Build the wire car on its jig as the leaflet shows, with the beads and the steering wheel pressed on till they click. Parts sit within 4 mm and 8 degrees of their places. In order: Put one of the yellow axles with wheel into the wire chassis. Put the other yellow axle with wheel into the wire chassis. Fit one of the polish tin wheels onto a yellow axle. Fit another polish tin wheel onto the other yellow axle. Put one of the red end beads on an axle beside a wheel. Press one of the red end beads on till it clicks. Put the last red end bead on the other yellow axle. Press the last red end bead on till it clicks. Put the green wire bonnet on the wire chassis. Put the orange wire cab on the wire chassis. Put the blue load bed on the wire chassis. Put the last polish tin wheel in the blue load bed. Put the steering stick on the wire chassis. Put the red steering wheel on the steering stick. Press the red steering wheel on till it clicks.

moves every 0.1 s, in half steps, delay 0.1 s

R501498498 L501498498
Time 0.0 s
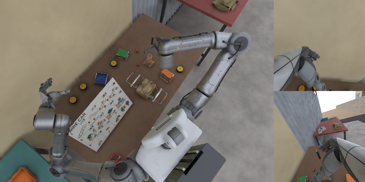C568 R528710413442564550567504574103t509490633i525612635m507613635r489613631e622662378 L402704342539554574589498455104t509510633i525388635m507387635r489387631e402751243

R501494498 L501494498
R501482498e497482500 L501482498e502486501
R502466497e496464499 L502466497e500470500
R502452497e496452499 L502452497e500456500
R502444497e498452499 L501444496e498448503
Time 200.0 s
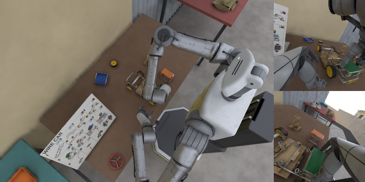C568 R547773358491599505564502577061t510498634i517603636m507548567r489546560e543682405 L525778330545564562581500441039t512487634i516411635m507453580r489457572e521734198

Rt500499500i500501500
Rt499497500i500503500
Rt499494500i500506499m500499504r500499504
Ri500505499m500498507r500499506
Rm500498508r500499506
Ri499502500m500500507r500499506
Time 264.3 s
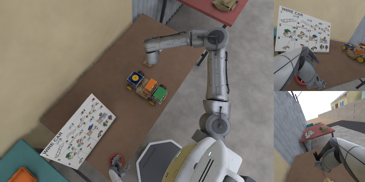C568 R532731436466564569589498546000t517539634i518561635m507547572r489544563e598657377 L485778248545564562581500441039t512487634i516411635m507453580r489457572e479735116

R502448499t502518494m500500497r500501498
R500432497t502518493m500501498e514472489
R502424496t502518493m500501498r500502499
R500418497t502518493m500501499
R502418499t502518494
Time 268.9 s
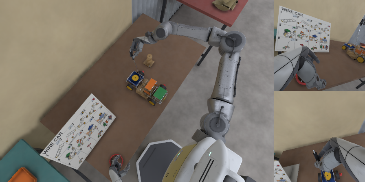C568 R499712395457569442445531578000t517540634i518562636m507549568r489547560e617661375 L485778248545564562581500441039t512487634i516411635m507453580r489457572e479735116

R502504496t502518493
R505506496t502517494
R505510494t502517494
R506512495t502518494
R508518494t502518494
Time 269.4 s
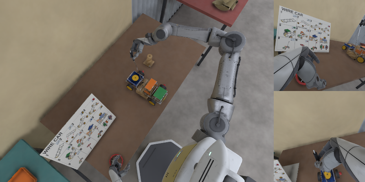C568 R500714394457569442445531578000t517540634i518562636m507549568r489547560e618662375 L485778248545564562581500441039t512487634i516411635m507453580r489457572e479735116

R510522493t502518494
R508526491t502518493
R508524491
R505516494
R503504498t502517494
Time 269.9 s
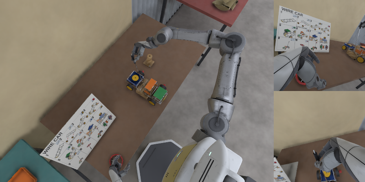C568 R502720393457569442445532577000t517540634i518562636m507549568r489547560e619664375 L485778248545564562581500441039t512487634i516411635m507453580r489457572e479735116

hold
hold
hold
hold
Rt501511497i501489496
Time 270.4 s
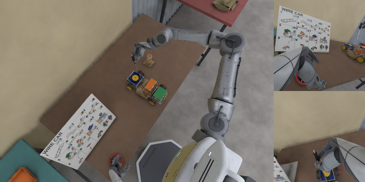C568 R502721393457569442445532578000t517540634i518562636m507549568r489547560e619664375 L485778248545564562581500441039t512487634i516411635m507453580r489457572e479735116

Rt500502499i500498499
Rt500499500i500501500
hold
Ri500501500
Rt500499500
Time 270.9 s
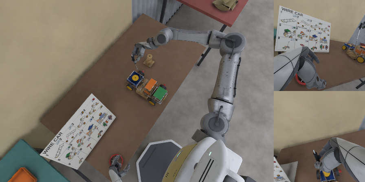C568 R502721393457569442445532578002t516538634i518564636m507549568r489547560e619664375 L485778248545564562581500441039t512487634i516411635m507453580r489457572e479735116

Rt500496500i500504500
Rt499493500i499508500m500500502r500498504
Rt499491500i499510500m500499508r500499505
Rt498490500i499510500m500499505r500499506
Rt499492500m500497505r500499506
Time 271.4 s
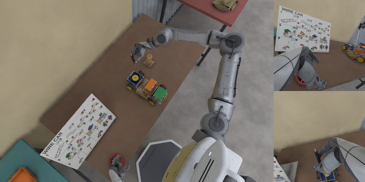C568 R502721393457569442445532578015t515529634i517573636m507547573r489546565e619664375 L485778248545564562581500441039t512487634i516411635m507453580r489457572e479735116

Ri500504500m500498504
Rm500500506r500498504
Rr500499502
hold
hold
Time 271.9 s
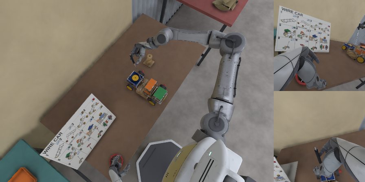C568 R502721393457569442445532578023t514523634i517579636m507546580r489543571e619664375 L485778248545564562581500441039t512487634i516411635m507453580r489457572e479735116

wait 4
R504492502
R510476510
R516460518
R518454521
R516460518
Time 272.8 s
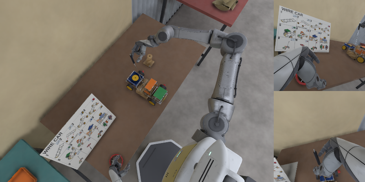C568 R504716395457569442445531578023t514523634i517579636m507547580r489543571e621663374 L485778248545564562581500441039t512487634i516411635m507453580r489457572e479735116

R509476508
hold
R502498499
hold
hold
Re498510504
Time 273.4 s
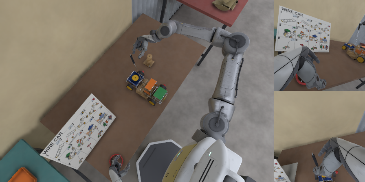C568 R505712398457569442445532578023t514523634i517579636m507547580r489543571e621662374 L485778248545564562581500441039t512487634i516411635m507453580r489457572e479735116

Re498522507
R500500497e499532508
Re499536508
Re499536508
Re499538508
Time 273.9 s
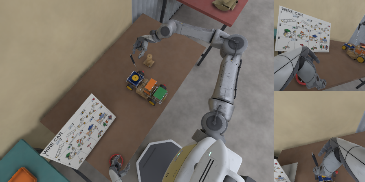C568 R505712398457569442445531578023t514523634i517579636m507547580r489543571e622669375 L485778248545564562581500441039t512487634i516411635m507453580r489457572e479735116

Re499542508
Re494544509
Re496548508
Re492550509
Re489552508
